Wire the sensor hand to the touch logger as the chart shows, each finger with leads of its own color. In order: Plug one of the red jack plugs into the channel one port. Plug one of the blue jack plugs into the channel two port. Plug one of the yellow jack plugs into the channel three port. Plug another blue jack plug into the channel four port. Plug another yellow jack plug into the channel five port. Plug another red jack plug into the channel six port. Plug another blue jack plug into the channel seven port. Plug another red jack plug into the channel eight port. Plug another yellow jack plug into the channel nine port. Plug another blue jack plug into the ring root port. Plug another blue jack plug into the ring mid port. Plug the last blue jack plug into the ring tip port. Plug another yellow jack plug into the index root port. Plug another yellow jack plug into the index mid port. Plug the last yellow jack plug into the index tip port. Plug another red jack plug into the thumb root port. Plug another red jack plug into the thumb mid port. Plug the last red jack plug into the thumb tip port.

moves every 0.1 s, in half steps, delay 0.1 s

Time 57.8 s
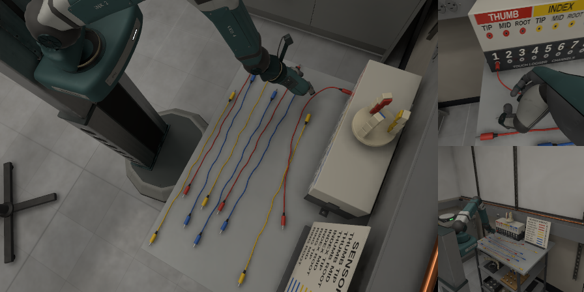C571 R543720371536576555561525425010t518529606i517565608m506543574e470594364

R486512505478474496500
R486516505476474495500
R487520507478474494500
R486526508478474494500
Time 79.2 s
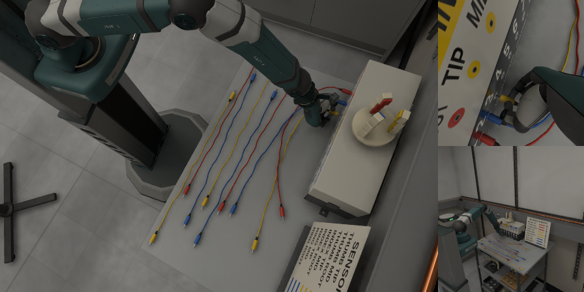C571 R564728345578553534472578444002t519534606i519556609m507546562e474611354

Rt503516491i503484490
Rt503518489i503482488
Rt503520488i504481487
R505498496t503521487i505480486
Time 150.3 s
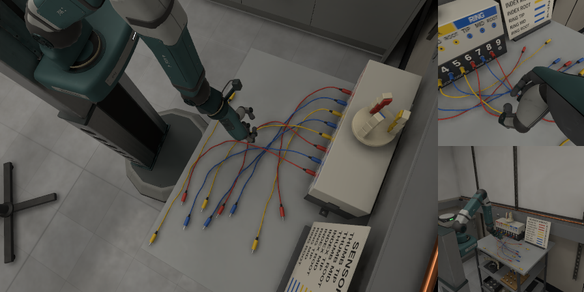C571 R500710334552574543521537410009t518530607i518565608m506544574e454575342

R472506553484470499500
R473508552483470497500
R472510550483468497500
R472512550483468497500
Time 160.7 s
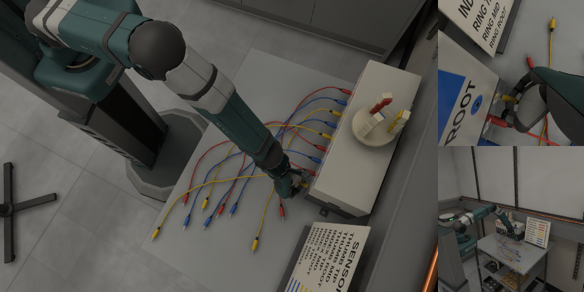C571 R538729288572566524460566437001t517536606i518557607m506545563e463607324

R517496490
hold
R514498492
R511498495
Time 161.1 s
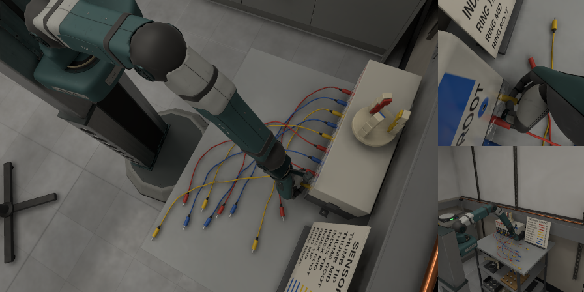C571 R539729288572566524460566437001t517536605i518557607m506545563e463607324

hold
hold
R506498498
R501500502500500500500
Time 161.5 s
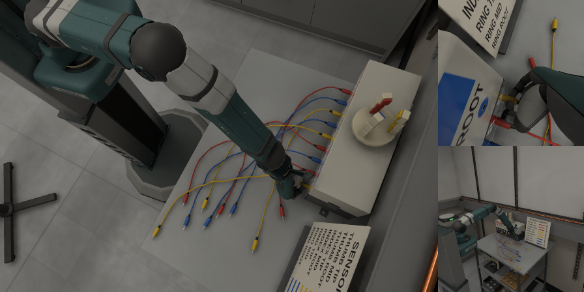C571 R539729288572565523460566437001t517536605i518557607m506545563e463608324

R500500503
R497498502t504514492i503487492
R497498502t501505498i501495498
Rt499499500i500501500
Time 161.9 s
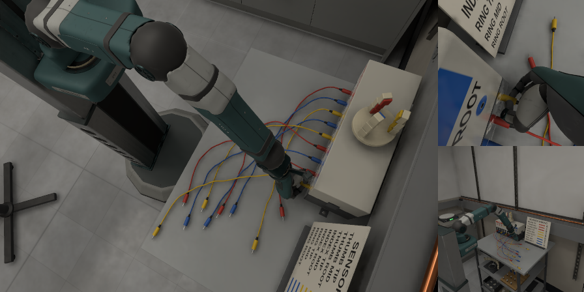C571 R538729288572565524460566437001t519536606i518557607m506545563e463607324

Rt499496501i500503500
Rt499495501i499505499
Rt499494500i499506500m500499505
Rt499497500i499505500m500498507
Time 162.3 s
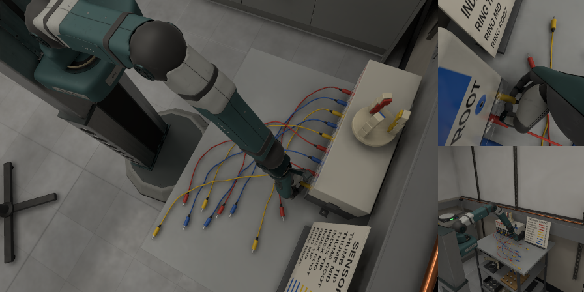C571 R538728288572566524460567437009t518530607i518563607m506545564e463607324

Rt500499500i500502501m500498507
R497498500m500500506
R483490500500502500500i500499500m500500504
R464478501m500500503
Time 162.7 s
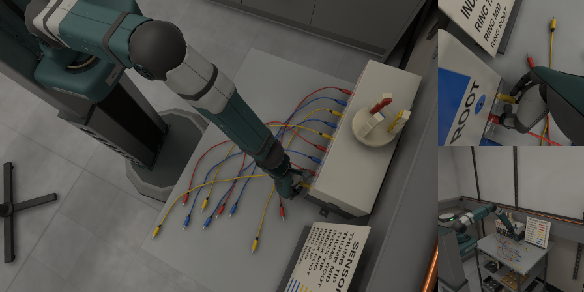C571 R538728288572565523460567437010t517529607i518565608m506543572e463606324

R440460506498498501500
R424448511494492502500
R423450506490482503500
R430458499484474505500
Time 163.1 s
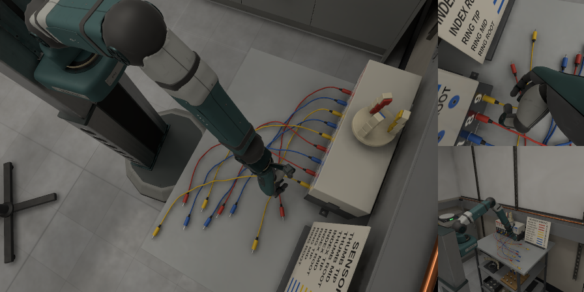C571 R522718290570567524463563432010t517529607i518565608m506543574e456590324

R443470492482470506500
R453480490482468506500
R459488485480468507500
R463490483481468509500
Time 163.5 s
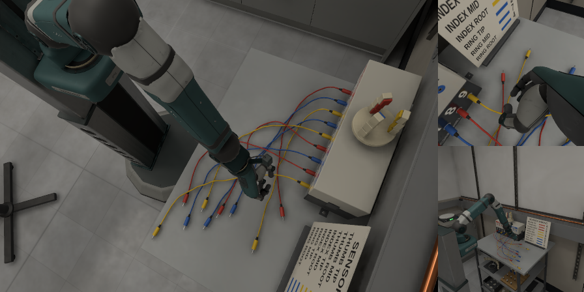C571 R511713287561574529479551417010t517529607i518565608m506543574e450583322

R465490483481470509500
R467492482480470507500
R467496482479470508500
R470496482480470510500
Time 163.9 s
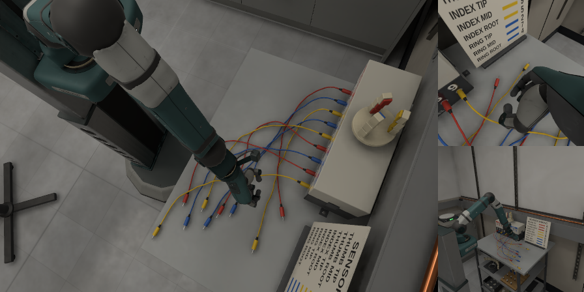C571 R503712284549581531497537407010t517529607i518565608m506543574e446581319

R470496482481470511500
R470496482480470510500
R470498482480470510500
R470498482481472511500
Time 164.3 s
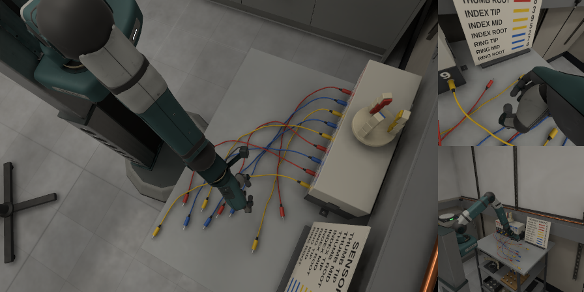C571 R496712280536589527516523404010t517529607i518565608m506543574e443579317

R471498481481472511500
R470500482479472512500
R471502484479472512500
R471502484479472512500
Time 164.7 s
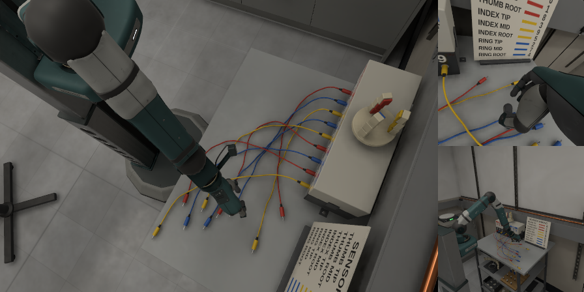C571 R489712276523595520535511407010t517529607i518565608m506543574e440578315

R473502483479472512500
R472502486481472514500
R472504486481472514500
R471504484479472515500
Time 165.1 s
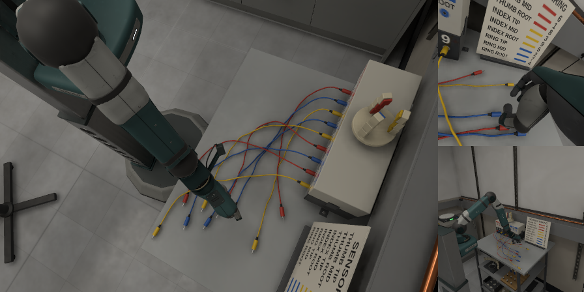C571 R483712272511599510551503414010t517529607i518565608m506543574e438578314

R471506484479474515500
R471506484479474515500
R472508486479474515500
R472510486479474515500
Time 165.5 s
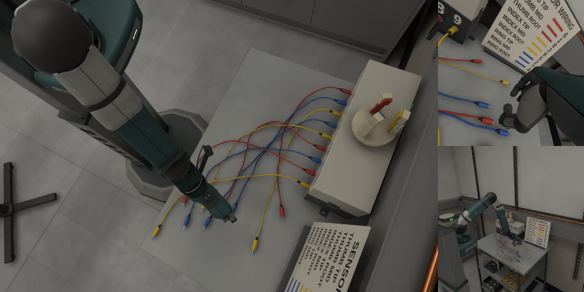C571 R476714268499600493570496428010t517529607i518565608m506543574e436579311

R471514484480474517500
R469516485480474517500
R471520487479476518500
R471524487479476518500
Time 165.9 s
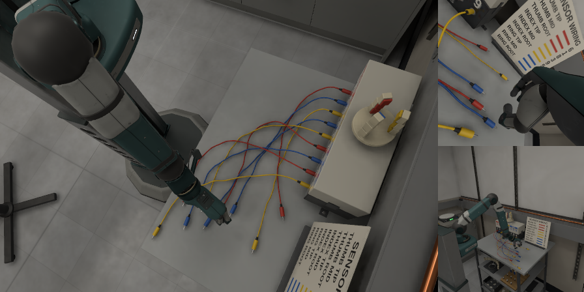C571 R471717264490597478581495442010t517529607i518565608m506543574e435581309

R469534485480476520500
R472542486481478519500
R480548490485484513500
R488546494490490507500
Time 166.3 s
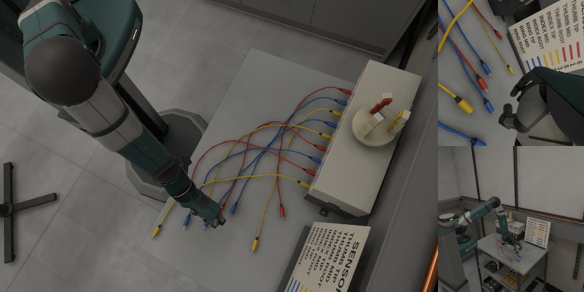C571 R464726260483590461591499458010t517529607i518565608m506543574e436590303

R493530497495496504500
hold
hold
R500500500
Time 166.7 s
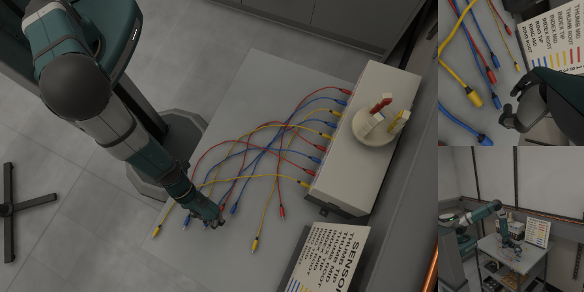C571 R463729260482589458592500460010t517529607i518565608m506543574e437594302

R502504499
R502522499
R500542500
R500542500
